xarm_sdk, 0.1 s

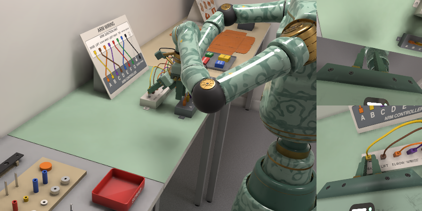R 591 15 74, 71 0 -70, 0 -100 1, 15. L 407 221 180, -1 -1 -100, -1 -100 1, 27. Base. Camera 80 1361 729, 30 -84 -45, -93 -37 7
right.set_servo_cartesian([591.2, 15.3, 74.0, 179.3, -45.2, 0.8])
right.set_gripper_position(115)
left.set_servo_cartesian([407.4, 220.8, 180.2, 179.6, 0.6, -0.4])
left.set_gripper_position(207)
base.move(0.0, 0.0, 0.0)

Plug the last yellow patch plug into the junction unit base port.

right.set_servo_cartesian([591.2, 14.5, 68.4, 179.3, -45.2, 0.7])
right.set_gripper_position(0)
left.set_servo_cartesian([407.5, 220.6, 180.2, 179.6, 0.6, -0.4])
base.move(0.0, -0.1, 0.0)
